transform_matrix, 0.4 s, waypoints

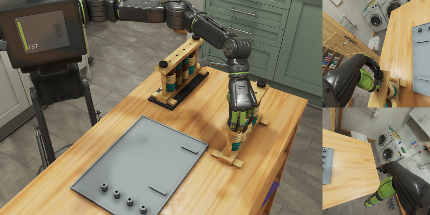R 580 -179 341, 0 0 -100, 100 0 0, 96, tips 15 -12 123, 21 106 124, 4 106 125, -13 107 122, -28 104 102. L 633 491 184, 1 0 -100, -97 25 -1, 30, tips 15 -23 124, 25 -69 125, 6 -68 125, -10 -43 56, -22 -42 51. Base. Camera 1302 27 938, -71 24 -66, 34 94 -2
right matrix: 0.000 1.000 -0.004 0.580 1.000 0.000 -0.001 -0.179 -0.001 -0.004 -1.000 0.341; gripper: 0.096; thumb: 0.015 -0.012 0.123; index: 0.021 0.106 0.124; middle: 0.004 0.106 0.125; ring: -0.013 0.107 0.122; little: -0.028 0.104 0.102
left matrix: -0.252 -0.968 0.007 0.633 -0.968 0.252 0.005 0.491 -0.006 -0.005 -1.000 0.184; gripper: 0.030; thumb: 0.015 -0.023 0.124; index: 0.025 -0.069 0.125; middle: 0.006 -0.068 0.125; ring: -0.010 -0.043 0.056; little: -0.022 -0.042 0.051
base: 0.000 0.000 0.000

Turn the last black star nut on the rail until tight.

right matrix: 0.000 1.000 -0.004 0.579 1.000 0.000 -0.001 -0.179 -0.001 -0.004 -1.000 0.341
left matrix: 0.353 -0.936 0.004 0.632 -0.936 -0.353 0.000 0.491 0.002 -0.003 -1.000 0.184; gripper: 0.044; thumb: 0.015 -0.017 0.124; index: 0.024 -0.076 0.125; middle: 0.006 -0.076 0.125; ring: -0.010 -0.041 0.062; little: -0.021 -0.039 0.057
